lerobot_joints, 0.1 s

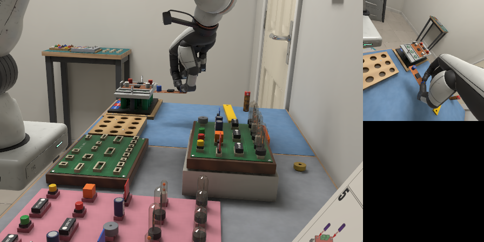R joints -5 19 94 3 100 -152, 528 159 93, 2 0 -100, -45 89 -1, 0, tips 24 51 154, 26 80 156, 10 62 91, -14 58 82, -31 58 74. Torso joints 366. Base. Camera 609 -862 338, -8 95 -31, 100 9 4
{"j1.pos": -5.2, "j2.pos": 18.7, "j3.pos": 94.0, "j4.pos": 3.3, "j5.pos": 100.2, "j6.pos": -151.7, "grip.pos": 0, "thumb_x.pos": 24.4, "thumb_y.pos": 51.1, "thumb_z.pos": 154.1, "index_x.pos": 25.9, "index_y.pos": 79.9, "index_z.pos": 156.3, "middle_x.pos": 9.5, "middle_y.pos": 62.4, "middle_z.pos": 90.8, "ring_x.pos": -14.2, "ring_y.pos": 57.9, "ring_z.pos": 81.7, "little_x.pos": -30.6, "little_y.pos": 58.1, "little_z.pos": 74.1, "t1.pos": 365.7, "forward.pos": 0.0, "left.pos": 0.0, "turn_left.pos": 0.0}

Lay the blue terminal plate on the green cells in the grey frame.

{"j1.pos": -8.2, "j2.pos": 13.5, "j3.pos": 97.6, "j4.pos": 3.1, "j5.pos": 101.5, "j6.pos": -149.4, "grip.pos": 0, "thumb_x.pos": 26.5, "thumb_y.pos": 67.7, "thumb_z.pos": 146.5, "index_x.pos": 28.9, "index_y.pos": 63.0, "index_z.pos": 146.7, "middle_x.pos": 9.5, "middle_y.pos": 62.7, "middle_z.pos": 89.8, "ring_x.pos": -14.4, "ring_y.pos": 59.3, "ring_z.pos": 80.1, "little_x.pos": -30.1, "little_y.pos": 58.3, "little_z.pos": 73.2, "t1.pos": 365.6, "forward.pos": -0.2, "left.pos": 0.2, "turn_left.pos": 0.0}
